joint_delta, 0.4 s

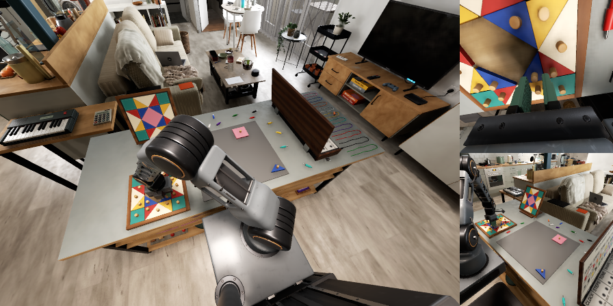R joints -48 39 107 0 34 54, 356 332 58, 1 1 -100, -9 -100 -1, 22. Torso joints 518. Base. Camera 8 142 736, 55 -20 -81, -34 -94 0

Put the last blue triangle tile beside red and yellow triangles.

R597409612502479438502
